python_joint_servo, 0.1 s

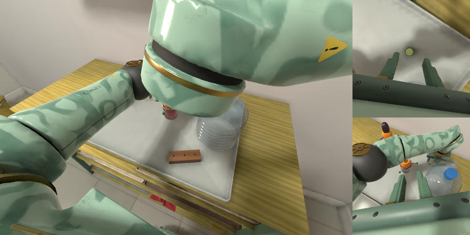R joints 128 -1 -89 116 -143 94 -129, 389 143 316, 69 38 -62, 62 -75 24, 24. L joints 89 8 -87 44 -136 93 29, 671 129 55, 21 8 -98, 32 -95 -1, 50. Torso joints 317. Base. Head 26 48. Camera 145 34 492, 60 30 -74, 44 -90 0
right.servo_j([2.240, -0.023, -1.555, 2.017, -2.499, 1.643, -2.245])
right.gripper.move(0.024)
left.servo_j([1.546, 0.147, -1.513, 0.775, -2.381, 1.623, 0.501])
left.gripper.move(0.050)
torso.move(0.317)
base.move(0.000, 0.000, 0.000)
head.move(0.456, 0.835)

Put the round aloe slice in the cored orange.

right.servo_j([2.239, -0.021, -1.555, 2.019, -2.500, 1.642, -2.245])
left.servo_j([1.540, 0.139, -1.512, 0.758, -2.379, 1.612, 0.488])
left.gripper.move(0.047)
